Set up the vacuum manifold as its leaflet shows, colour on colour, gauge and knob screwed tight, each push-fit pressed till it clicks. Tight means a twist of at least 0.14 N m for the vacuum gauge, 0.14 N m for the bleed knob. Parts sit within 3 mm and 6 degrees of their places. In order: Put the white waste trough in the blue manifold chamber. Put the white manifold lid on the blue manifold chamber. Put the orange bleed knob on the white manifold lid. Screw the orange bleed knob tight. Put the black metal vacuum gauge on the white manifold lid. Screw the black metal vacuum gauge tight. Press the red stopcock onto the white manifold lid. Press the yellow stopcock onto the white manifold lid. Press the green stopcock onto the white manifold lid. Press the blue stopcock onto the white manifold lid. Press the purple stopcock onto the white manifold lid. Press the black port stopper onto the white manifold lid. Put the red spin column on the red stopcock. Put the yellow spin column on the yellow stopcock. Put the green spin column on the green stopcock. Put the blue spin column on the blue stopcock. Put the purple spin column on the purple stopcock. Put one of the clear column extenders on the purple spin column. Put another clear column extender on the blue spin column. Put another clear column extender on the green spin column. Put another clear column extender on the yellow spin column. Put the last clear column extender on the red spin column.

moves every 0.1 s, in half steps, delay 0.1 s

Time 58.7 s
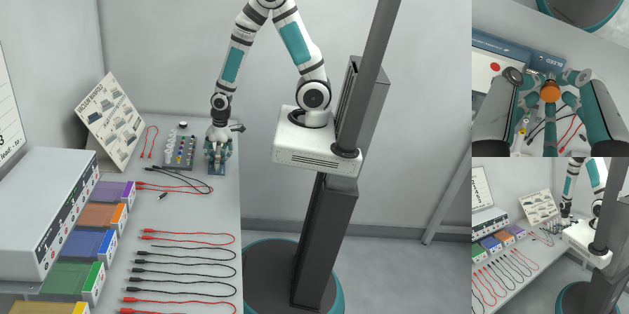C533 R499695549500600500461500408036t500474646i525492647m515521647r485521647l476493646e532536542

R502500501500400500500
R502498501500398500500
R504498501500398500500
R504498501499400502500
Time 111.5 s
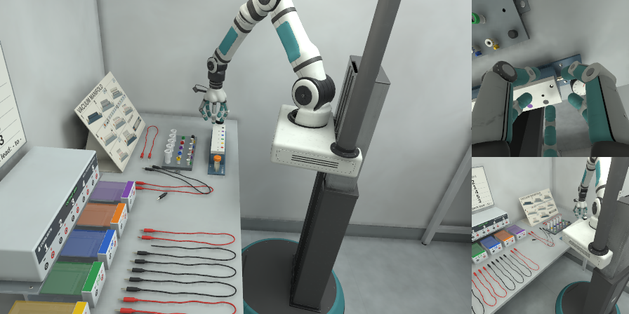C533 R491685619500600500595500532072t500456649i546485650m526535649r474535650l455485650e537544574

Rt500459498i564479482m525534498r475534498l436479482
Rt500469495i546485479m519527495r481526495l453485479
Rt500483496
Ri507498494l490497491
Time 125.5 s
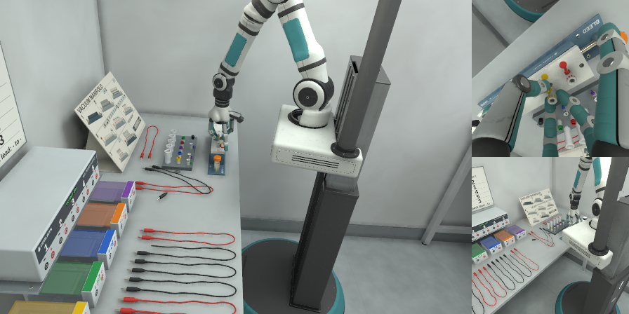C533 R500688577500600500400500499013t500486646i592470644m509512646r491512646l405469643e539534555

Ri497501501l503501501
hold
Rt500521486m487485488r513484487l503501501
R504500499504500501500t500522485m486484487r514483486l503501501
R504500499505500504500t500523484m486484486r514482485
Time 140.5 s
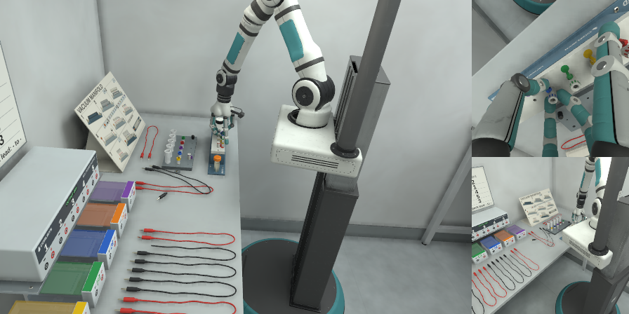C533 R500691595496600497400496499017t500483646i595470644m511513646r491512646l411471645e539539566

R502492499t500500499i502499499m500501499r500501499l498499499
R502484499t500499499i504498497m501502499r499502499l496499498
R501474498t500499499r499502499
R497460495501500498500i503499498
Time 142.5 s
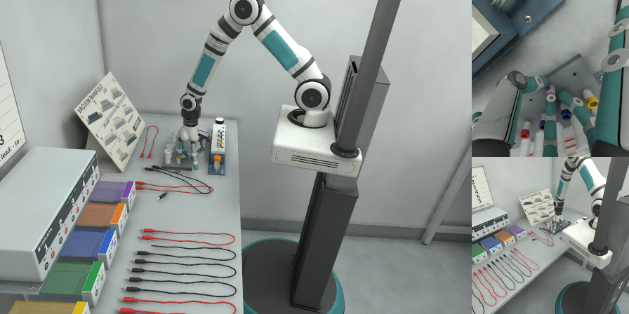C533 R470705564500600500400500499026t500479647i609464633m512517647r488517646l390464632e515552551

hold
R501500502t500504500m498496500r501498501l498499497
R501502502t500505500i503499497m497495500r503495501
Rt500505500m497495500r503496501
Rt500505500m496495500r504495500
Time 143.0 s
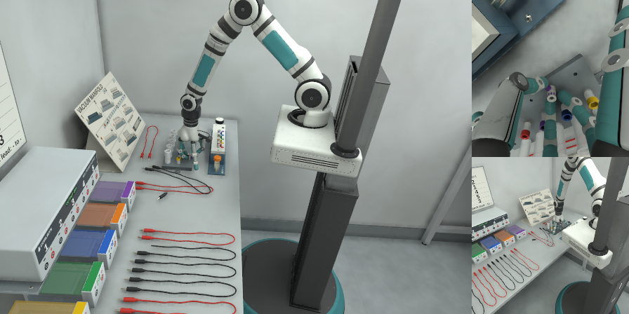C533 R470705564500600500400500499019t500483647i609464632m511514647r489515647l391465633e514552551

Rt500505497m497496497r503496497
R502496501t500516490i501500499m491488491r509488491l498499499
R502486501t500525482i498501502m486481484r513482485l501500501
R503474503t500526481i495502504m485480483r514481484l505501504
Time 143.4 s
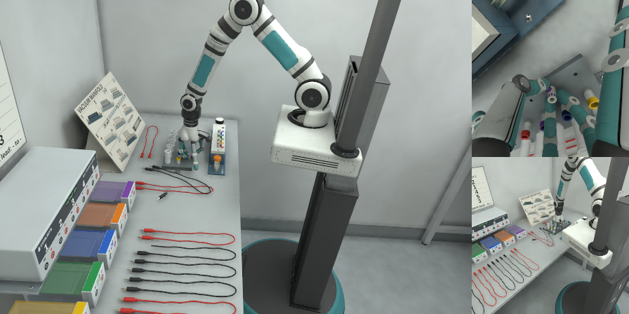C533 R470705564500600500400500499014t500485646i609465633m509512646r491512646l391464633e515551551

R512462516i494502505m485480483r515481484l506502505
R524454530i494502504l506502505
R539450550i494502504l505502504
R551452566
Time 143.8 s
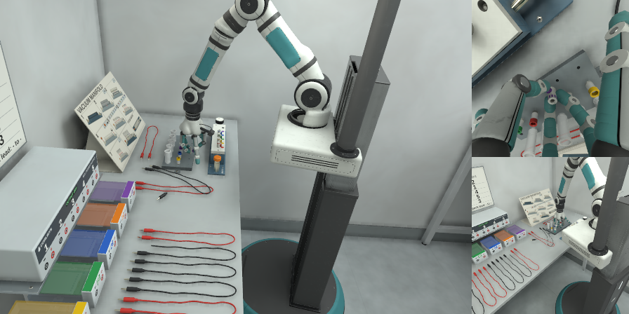C533 R473696569500600500400500499013t500486645i602467638m509512646r491511646l397466638e523544553

R555454573i494502504m484480483l503501502
R555454575
R557456576
R557458576i498501501l502501501
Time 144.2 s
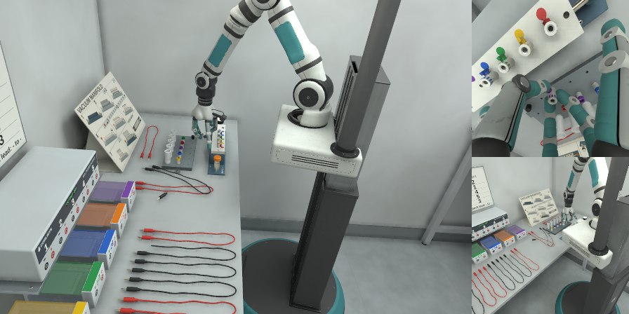C533 R485686585499600500400499499013t500486645i596469642m509512646r491511646l401468640e535537558

R559466574
R556478571i499500500r516481484l503501502
R543506557i498500501l503501502
R528532538
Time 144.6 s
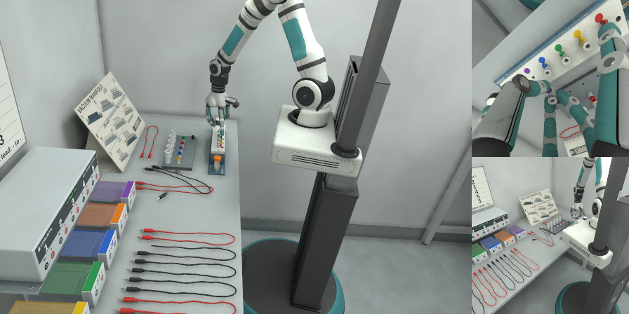C533 R496680599499600500400499499013t500486645i594470643m509512646r491512646l403468641e542535562

R515538519i497501501
R506530506
R502516501
Ri498501501
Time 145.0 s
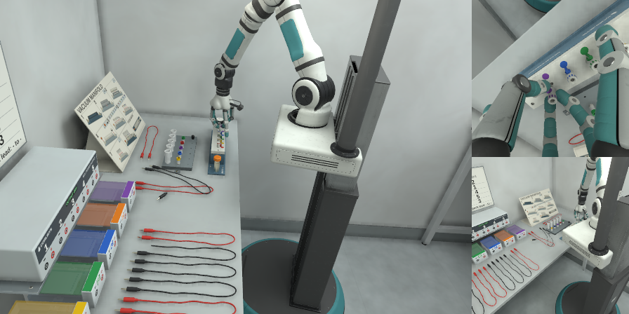C533 R499688604500600500400500499013t500486645i591471644m509512646r491512646l405469643e540539568

hold
hold
R503498497505500504500t500529477m481476478r519478479
R506500495506500506500t500530476m480476477r519477478
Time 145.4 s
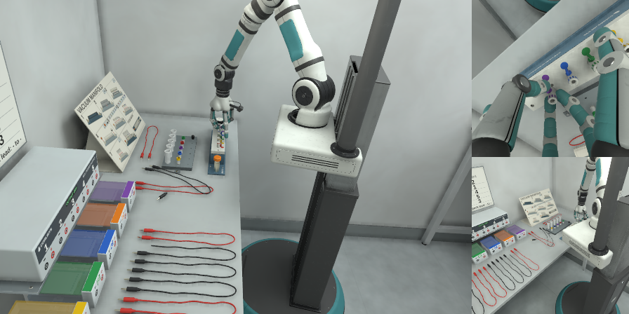C533 R499688604499600501400499499013t500486645i589471645m509512646r491512646l405469643e540539567

R506502495505498506500m480475476
R502504499r520476477
R502510501
R502514501
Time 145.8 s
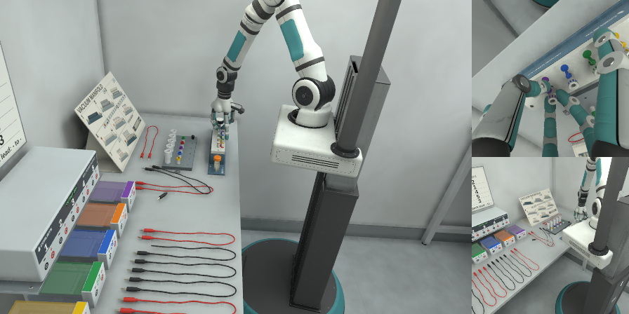C533 R500689604496600503400496498012t500487645i589471645m509512646r491512646l405469643e540538567

R502516501
R502518499
R502522499
R502526499t500531475m481476478r518476478
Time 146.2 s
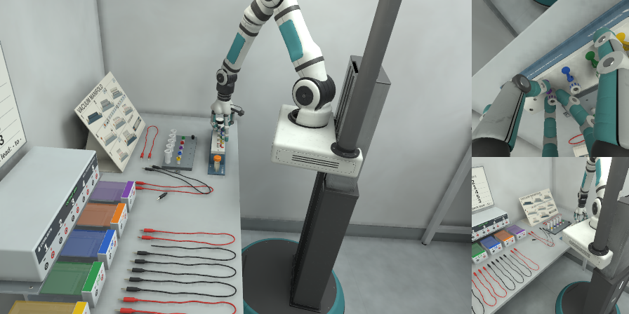C533 R500692604496600504400496498012t500486645i589471645m509511645r491511645l405469643e538540569

hold
hold
R502508499t500525482m485481485r514482485
R502496499t500509495m495493496r505493496
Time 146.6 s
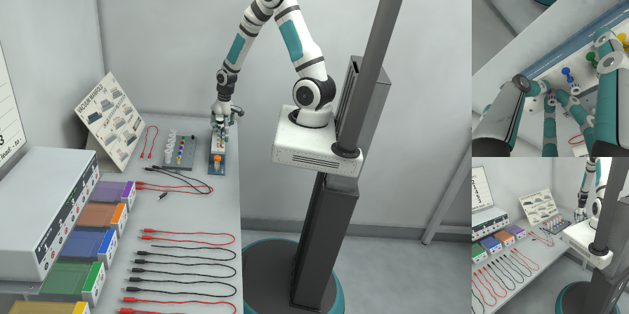C533 R500691604496600504400496498012t500486645i589471645m509511645r491511645l405469643e539540569

R502496501t500499500m500499500r500499500
R502496501m500500499r500500499
R502496499t500500499m500500499r500500499
R502494499t500500499m500500499r500500499
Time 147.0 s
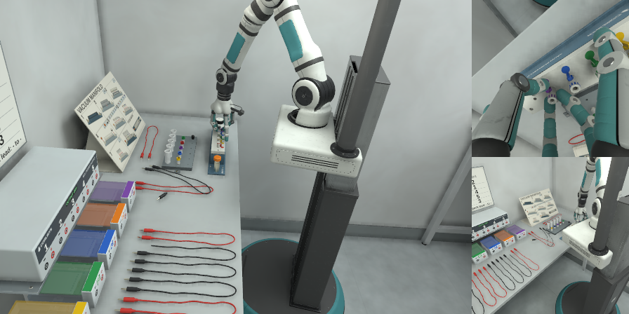C533 R500691604496600503400497498017t500484646i589471645m510513646r489513646l405469643e539540568

R502484499t500498499m501501499r499501499
R500472500m501501499
R494456500
R480450502499502498500i504498498m501502500r499501500l497499498
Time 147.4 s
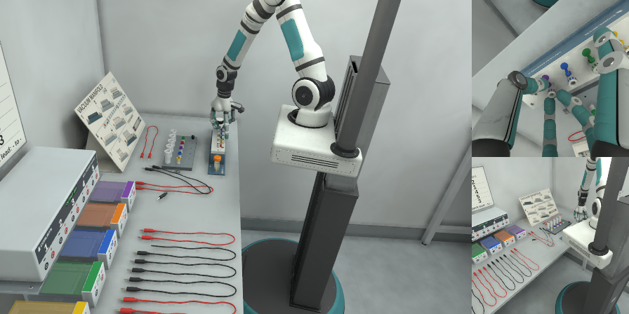C533 R499685604496600503400496498020t500482645i589471645m511513645r489514645l405469643e542537565

R450472506t500499501i513496492m501502501r499502501l490497493
R422502510497500497500t500498501i513496492m501503501r499503501
R411526513t500498501i513496492l490497492
R413540511498500499500t500498501i510496493l491497492
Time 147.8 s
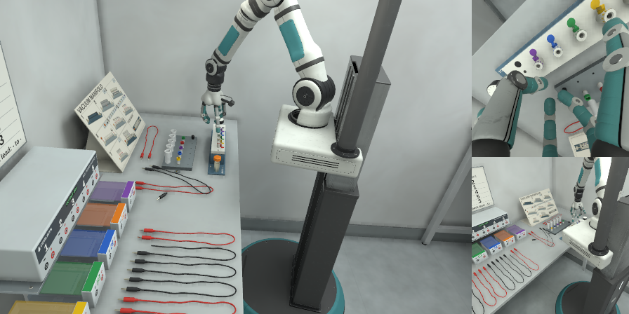C533 R487683606499600502400499499023t500480645i600468639m512516646r488516646l397467637e538539565

R422554510498500499500i509497493m500501501r500501501l492497493
R435562508498500499500i507498494
R458564506
R479560502i503499497
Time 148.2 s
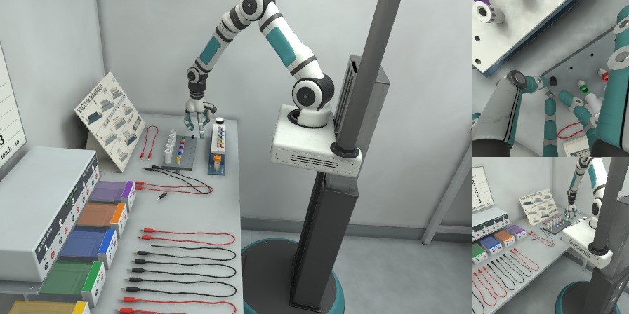C533 R470696608500600500400500499026t500479646i610464631m513517647r488517647l388464630e524552571

R494544500
R500528500500500500500
R502514501
hold
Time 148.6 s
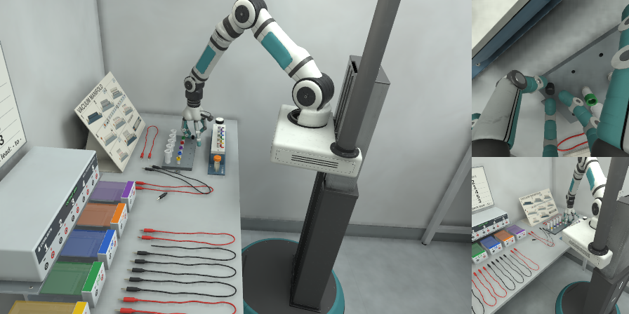C533 R469705608500600500400500499026t500479646i612464629m512517647r488517647l388463629e518560574

hold
hold
R502500501t500503500m498497500r502497500
R502502501t500504500m497496500r503496500
Rt500504501m497495500r503495500
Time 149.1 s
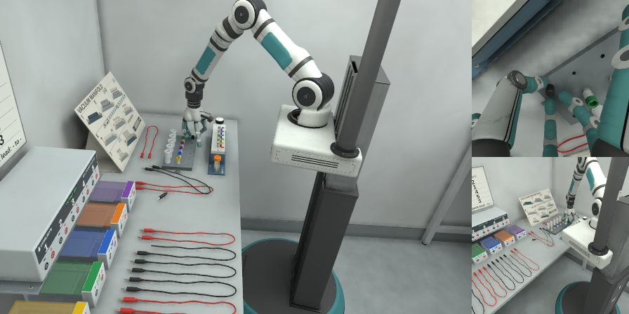C533 R469705608500600500400500499022t500481646i612464629m511515647r489515647l388463629e518560574

Rt500504500m496495499r503495499
R500498500t500505500m496495500r504495500
R500496500t500506500m497496500r503496500
R502488499t500505500m497496500r503496500
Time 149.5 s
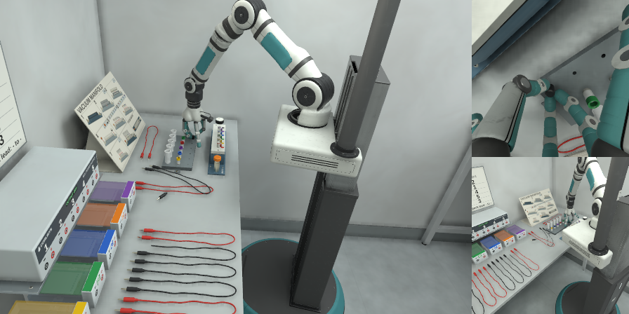C533 R468705608500600500400500499011t500486647i612464629m508511648r492511648l388463629e518560574

R502476499t500505497i499500501m497495497r503496497
R504460499t500514490i497501503m491488491r509488491l505502504
R510446501t500522483i495502505m487482484r513482484l506502505
R524434505t500524482i494502505m486482484r513482484l506502505
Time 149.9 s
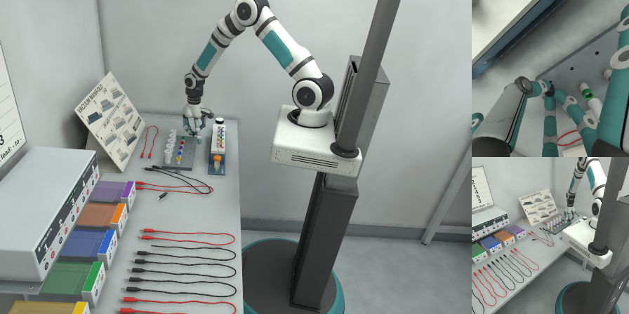C533 R469697608500600500400500499008t500487646i610464631m507509647r493509647l391465632e521555572

R540430506t500523483i494502505m487483485r513483485l506502505
R562440510i494502505l506502505
R579456514t500522484i494502505l506502504
R586474513i494502504l506502504
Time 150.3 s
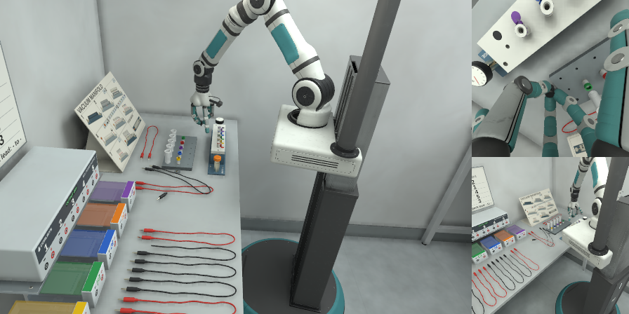C533 R482685610500600500400500499007t500488645i603467637m507509646r493509646l398467638e533544569

R584488513i494502504l506502504
R570504511i494502504l507502504
R553514510i494502504l507502504
R532520505l506502503
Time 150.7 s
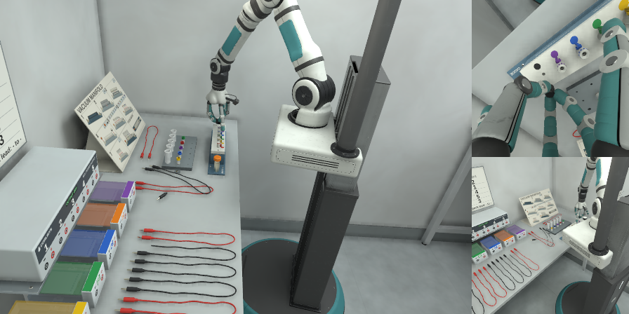C533 R497685613500600500400500499007t500488645i596469642m507509646r493509646l406469642e540540570

R512520502i498501501l505502503
R504514499
hold
Rt500522485i498500500
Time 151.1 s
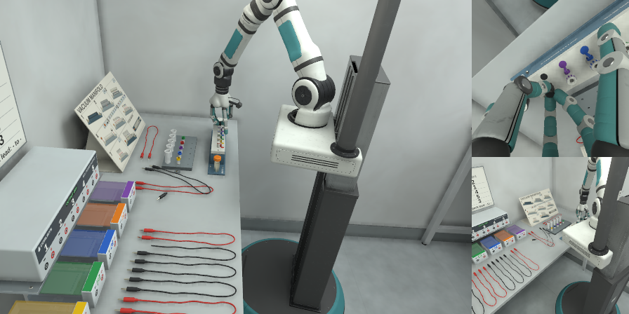C533 R499688613500600500400500499007t500488645i593470643m507509646r493509646l410471645e539542572

hold
R501498498t500525481i497501501m485480482r515479482
R499498498501500498500t500530475i497501501m482476476r518476476
R499500498501500496500t500531474m482475475r518475476
hold
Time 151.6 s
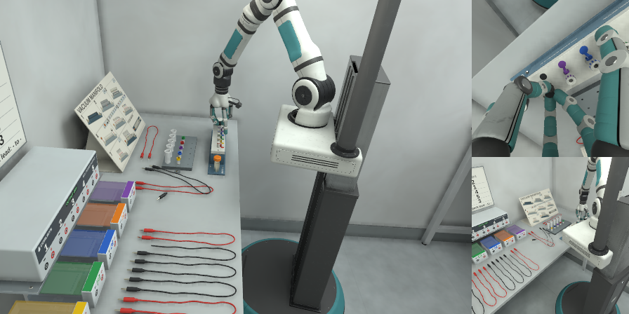C533 R498688613502600501400502499007t500488645i590471644m506509646r493509646l411471645e538542572

R502502501
R502508501
R502514501
R501516498
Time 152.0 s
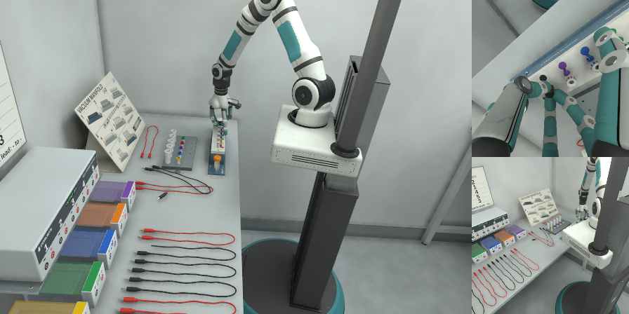C533 R498690613502600501400502499007t500488645i589471645m506509646r493509646l411471645e537543573

R502518499
R502522499
R501524498
R501524498
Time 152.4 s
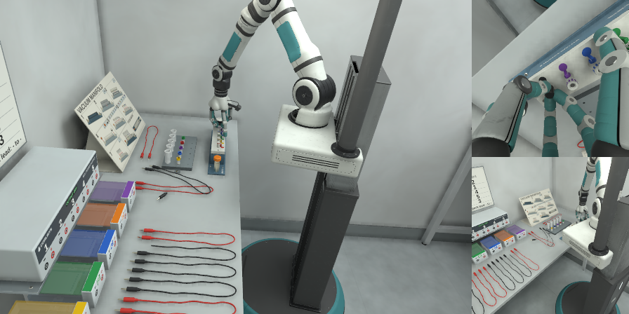C533 R498691613502600501400502499006t500488645i589471645m506508645r493508645l411471645e536544574

hold
R502524499t500532474m483477478
hold
R502522499t500525482m486482484r514481484
R502510499t500509495m495493496r505493496
R502500499t500499500m500499500r500499500
R502498499m500500499r500500499
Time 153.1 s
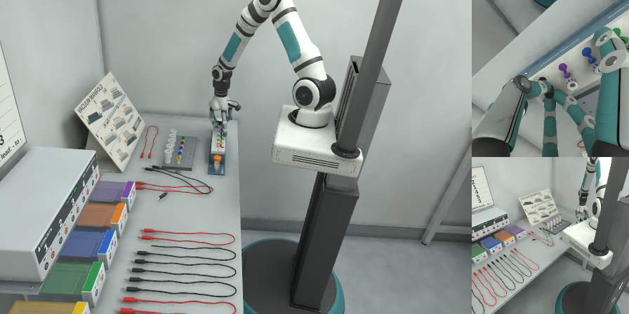C533 R498691613502600501400502499008t500486645i589471645m507508645r493509646l411471645e537543573

R502498499t500500499m500500499r500500499
Rt500500499m500501499r500501499
R502494499t500498500i502500499m501503500r498502500l498499499
R502484499t500496500m502504500r498504500
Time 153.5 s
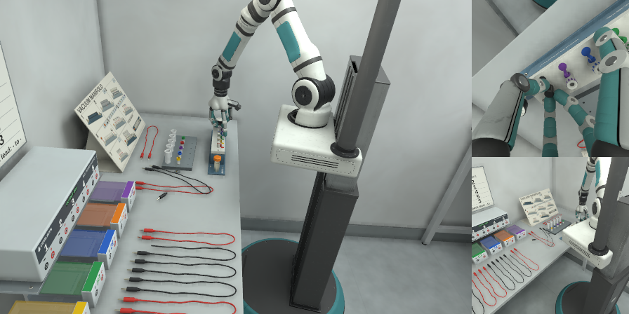C533 R498691613502600501400502499012t500484645i589471644m508510645r491511645l410471645e537543573

R499472498500496500500m502503500r498503500
R485466487500478500500i509497495m503503500r498504500l491497495
R466464475499458502500t500499501i514495492m502503501r498503501l487496492
R450476464499440502500i513495492m502503501l484495489
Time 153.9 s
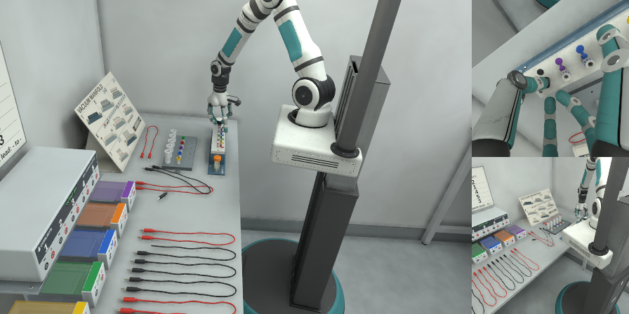C533 R494684610502600501402502482021t500480646i598469640m510514645r489514645l402468641e539540569

R443490460500430500500i513495491r499502501l487496490
R440502457500424500500i509497493m501502501l490497492
R440504457499424502500i507498494l494498495
R439504459499424502500l497499497
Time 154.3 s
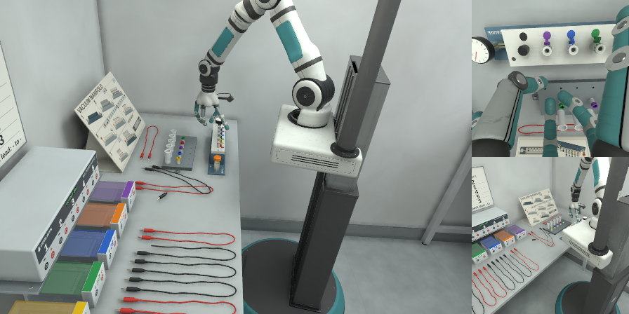C533 R483683602501600501422502438024t500480646i610464632m512516646r488516646l389464631e534541565

R442506457498424501500
R440510457498424501500l499500499
R441516459498424499500t500499500l497499497
R446526463500424500500
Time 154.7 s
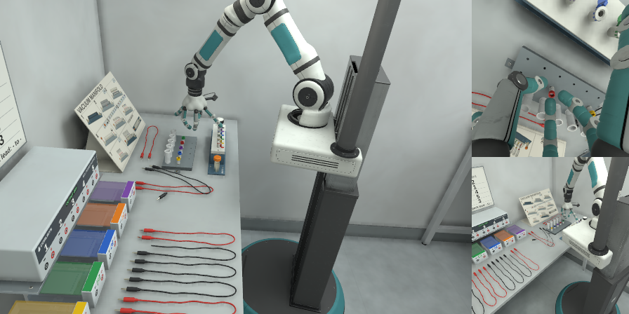C533 R467686592501600501476501403024t500480646i612464629m512516646r488516646l390464632e525545561

R454538467499426502500
R466550475499432502500
R480556483499442502500
R492546493499464502500
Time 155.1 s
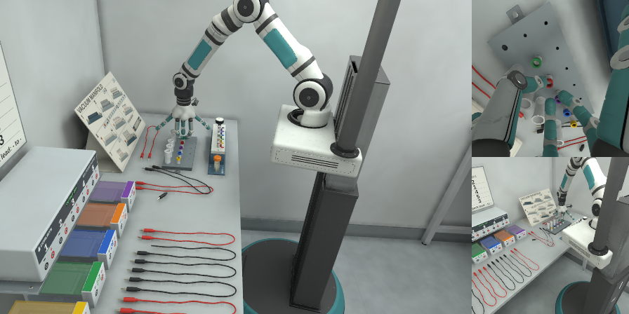C533 R459697586500600500527500404025t500479647i612464629m512516646r488516646l389464631e516553560

R499532498
R502516501
hold
hold
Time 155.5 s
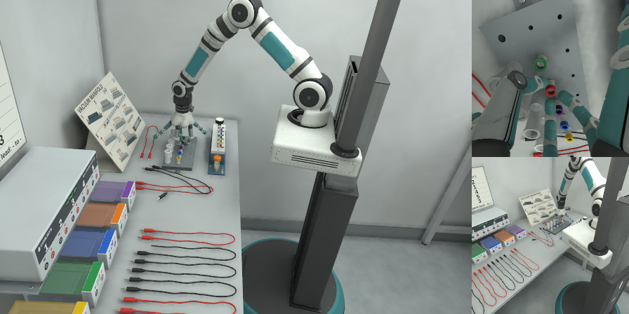C533 R459701586500600500532500405025t500479647i612464629m512516646r488516646l389464631e514556561

hold
R504502501t500503500m498497500r502498500l498499498
R504504501t500505500m497496500r503497500
Rt500505500r503496500
Rt500505500m497496500r503496500
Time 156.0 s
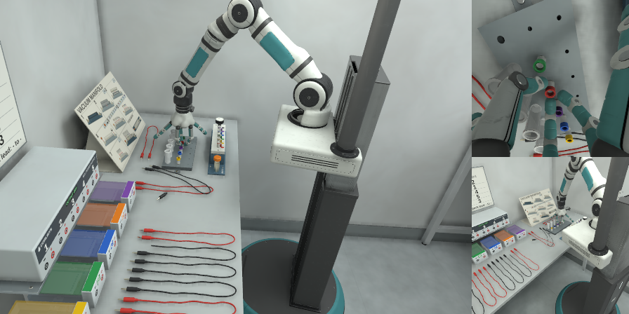C533 R459702586500600500532500405019t500483647i612464629m510514647r490514646l388464630e514557562

Rt500505500m497496500r503496500
R502494501t500505500m497496500r503496500
R502484501t500503498m498497498r502497498
R504472499t500511492i496501503m494491493r506491493l502501502
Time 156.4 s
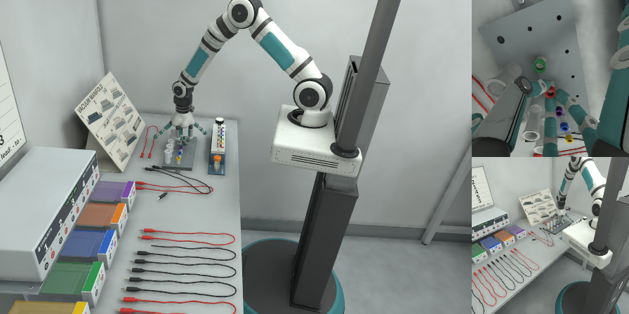C533 R459701586500600500532500405012t500486648i612464629m508512648r492512648l388463630e514556561

R512452495t500518487i494502505m490486489r510486489l505502504
R524438490t500521486i494502505m489485488r511485488l508503507
R546434480t500520487i494502505r510486489l508502506
R570440469t500519488i494502505l505501504
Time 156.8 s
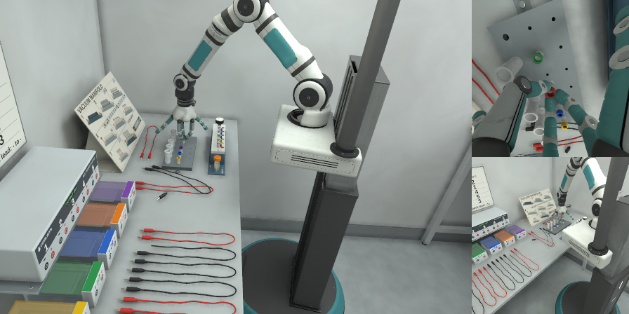C533 R461692585499600500532501405010t500487646i608465633m507510646r493511646l394466635e520549559

R587450461i494502504
R594462459499500498500i494502504
R594468459i494502504l500501500
R591472461i493502504
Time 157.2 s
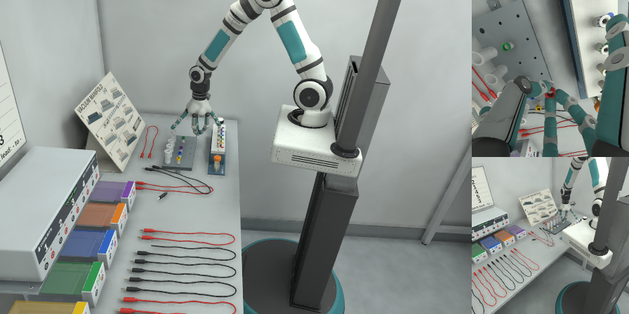C533 R479681577499600500532501405009t500487646i600467639m507510646r493510646l399467640e534536552

R581478466i493502504
R569486473i493502504l502500501
R545500482
R524510490i496501502l503501502
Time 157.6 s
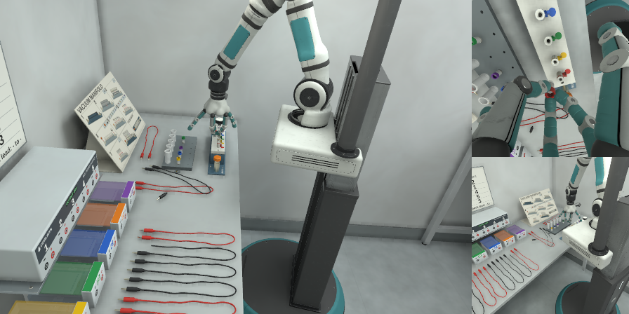C533 R498677569500600500532500405009t500487646i592470644m507510646r493510646l401468641e548529546

R509510497
hold
hold
hold
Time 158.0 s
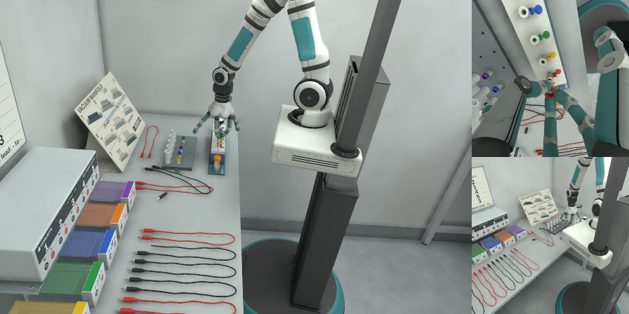C533 R499678568500600500532500405009t500487646i589471645m507510646r493510646l403469642e548529546

R499502502497500497500t500527479i501500500m485479482r515480482
R499504502493500496500t500532474m482476478r517476478
R499510502m482476477
R501514502t500531474i499500500r517476478
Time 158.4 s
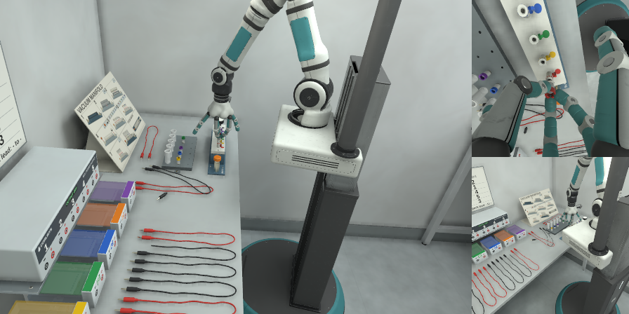C533 R499679568502600497532496405009t500488645i590471645m507510646r493510645l404469642e546530548

R502518501
R502518501
R502520501
R504524501
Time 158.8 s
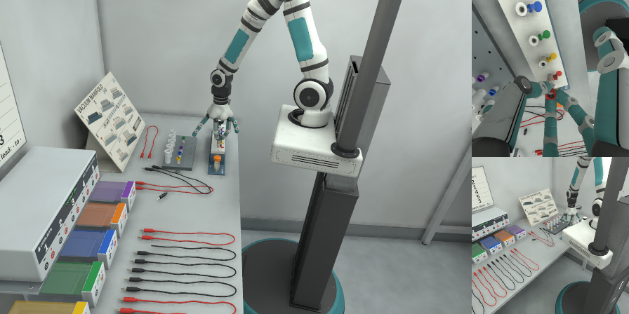C533 R499682568502600497532497405008t500489644i589471645m507511646r493511645l404469642e543531549

hold
hold
R502506499t500524482m486480484r514480484
R502494499t500509495m495493496r505493496
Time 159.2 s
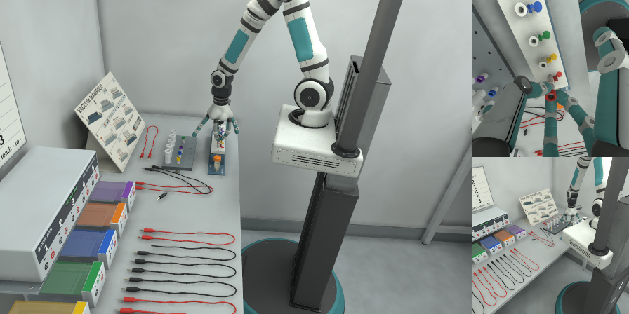C533 R499682568502600497532497405008t500489644i589471645m507511645r493511645l404469642e543531549

R502494501t500500499m499500500r500500501
Rt500500499m500501500r500501500
R502496501t500500499r500500499
R502494501m500500499r500500499
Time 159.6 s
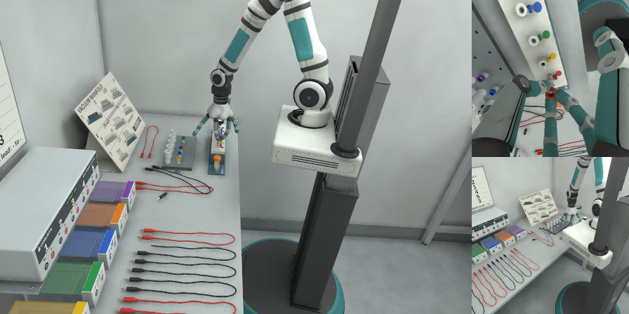C533 R499681568502600497532496405013t500486645i589471645m508512647r492512647l404469642e544531548

R502484501t500499499m501502499r498502499
R499474498t500498499m501503499r498503499
R478476491m501502499
R455488482502500501500t500497501i511497494m502502500r498502500l493497495
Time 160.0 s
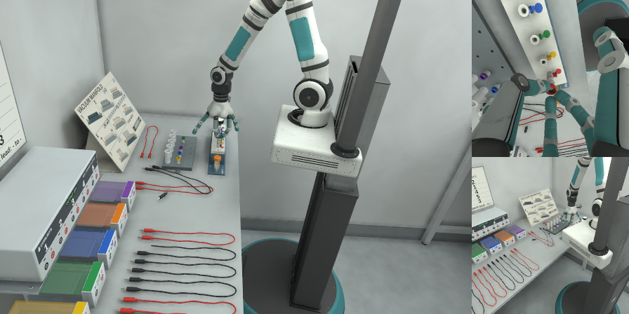C533 R498677568502600497532496405017t500485644i589471645m509514645r491514645l404469642e547529547

R432512475t500497502i513496492m502502501r498502501l488496491
R419534469501500502500t500497502i513496492l488496491
R414546468501500502500t500497501i512496492r499501501l492497493
R414550468501500502500t500498501i509497494m501501501l494498494
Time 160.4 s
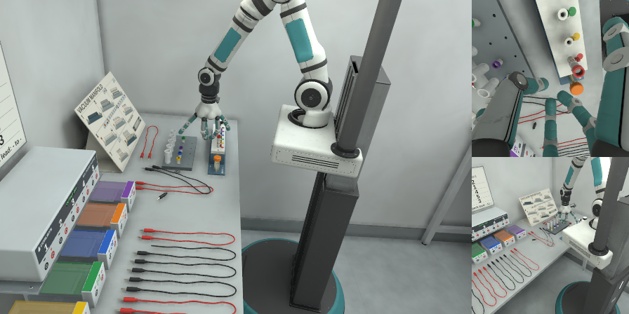C533 R482681562502600499532498405023t500481646i602467638m511516646r489516646l392465634e533535546

R418552469501500502500i508498494
R421550470503500503500i505499496l494498494
R435548474i503499497
R453546482i502499498
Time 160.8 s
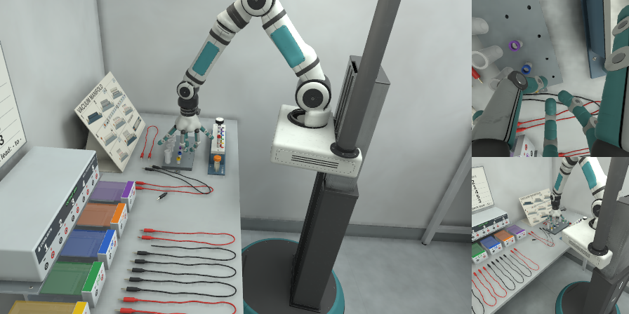C533 R464693555501600501532500405025t500480647i611464631m512517647r488517646l391465633e518547544

R476540491l496499496
R492530498i502499498
R502514501
Ri501500499
